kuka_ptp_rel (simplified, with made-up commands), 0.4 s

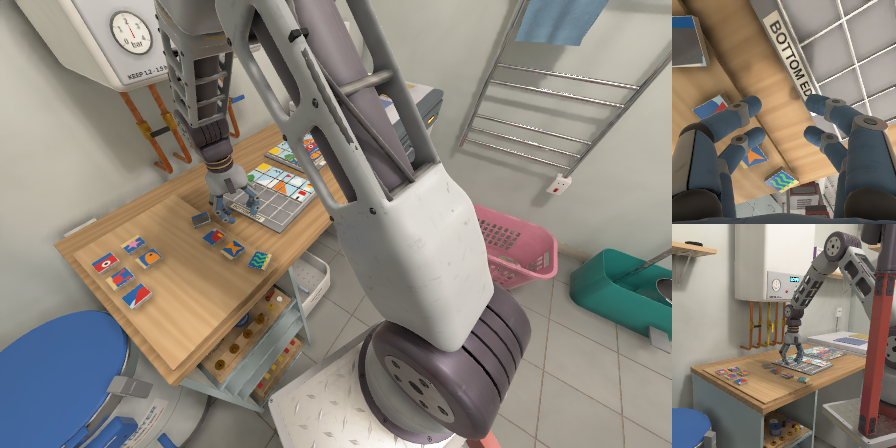R joints -13 36 104 -1 40 104, 836 120 862, 0 -1 -100, -2 -100 1, 42, tips 18 -29 146, 18 29 146, -18 29 146, -18 -29 146. Torso joints 376. Base. Camera 290 148 1345, 56 -35 -75, -53 -85 0

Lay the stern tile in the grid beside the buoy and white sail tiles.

PTP_REL {A1 -7.81, A2 1.96, A3 -1.92, A4 -0.07, A5 -0.19, A6 -13.26}
